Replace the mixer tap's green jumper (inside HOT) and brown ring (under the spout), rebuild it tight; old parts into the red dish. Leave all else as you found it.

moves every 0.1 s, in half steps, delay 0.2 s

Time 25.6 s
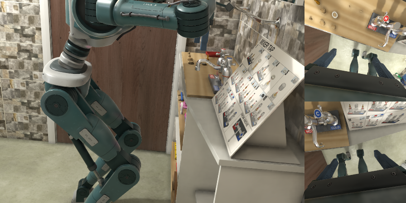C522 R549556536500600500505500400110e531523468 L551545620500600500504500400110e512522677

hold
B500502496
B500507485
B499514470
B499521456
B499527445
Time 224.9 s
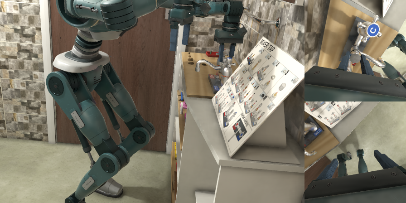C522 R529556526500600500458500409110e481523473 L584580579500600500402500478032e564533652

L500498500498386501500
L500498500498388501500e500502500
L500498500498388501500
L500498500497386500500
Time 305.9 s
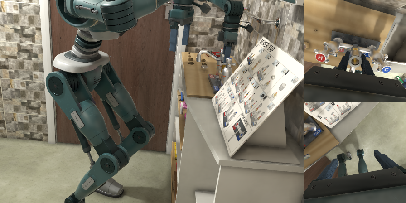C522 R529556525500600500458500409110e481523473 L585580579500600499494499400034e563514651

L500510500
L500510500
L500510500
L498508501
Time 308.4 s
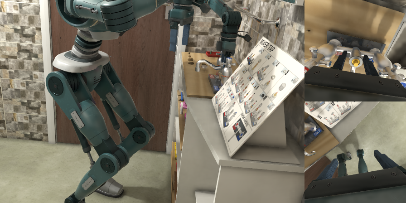C522 R529556525500600500458500409110e481523473 L584590579500600500494500400050e564519651

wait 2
L500476500
L500450500e497472503
L500422503500494500500e494458508
L498408510500490500494e492456512
L495410528500486500500e489462527
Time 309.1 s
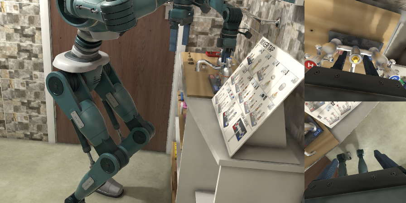C522 R529556525500600500458500409110e481524473 L584585579500600500494500400050e563516651

L492424546500482500500e485466547
L488450570501480502500
L486476585501480502500
L484502595500480500500
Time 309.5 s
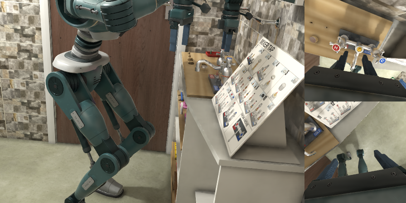C522 R529556525500600500458500409110e481524473 L583567585500600500504500400044e561508657

L483520598500480500500
L484534595501480502500
L484546589501480502500
L484554587501480502500
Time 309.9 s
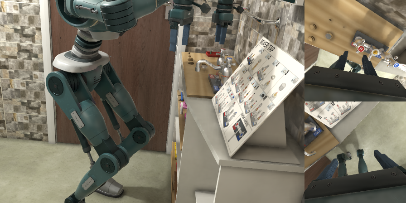C522 R529556525500600500458500409110e481523472 L580566607500600499521499402044e553511681

L486558583500480500500
L488566578500480500500
L488572573501480502500
L489578562501480502500
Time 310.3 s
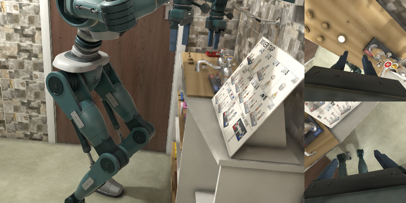C522 R529556525500600500458500409110e481523472 L577576623500600500534500406044e546516692

L490580550500480500500
L493570532500486500500e485512513
L497552515502490499500e497502500
L500528503
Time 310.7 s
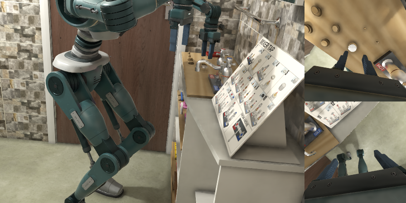C522 R529556525500600500458500409110e481523472 L575593637499600500547500412044e538523701

L502508499500498500500
hold
hold
L501514502
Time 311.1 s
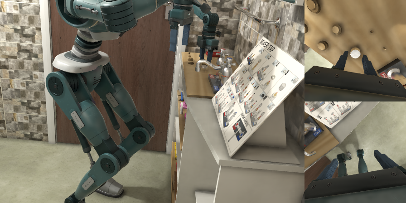C522 R529556525500600500458500409110e481524473 L575600639500600500551500414044e538523701

L501528502
L500532503
L500528500499500498500
L500516500
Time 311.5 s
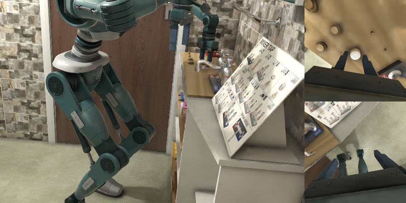C522 R529556525500600500458500409110e481524473 L575603639499600500551500414044e538524700

hold
hold
L500500500500500500477
hold
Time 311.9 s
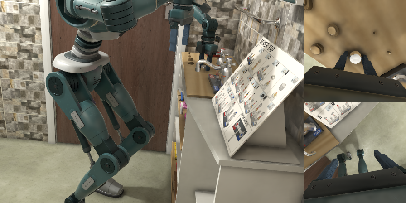C522 R529556525500600500458500409110e481524473 L575607639500600499551500414044e539525700

hold
hold
hold
hold
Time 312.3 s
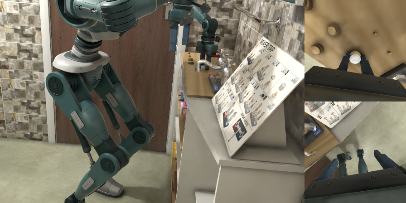C522 R529556525500600500458500409110e481524473 L575607639500600500551500414031e539525700

L500474497500494500500
L500446494500488500500
L503420485500482500500
L505408475500480500500
L506406458500480500500
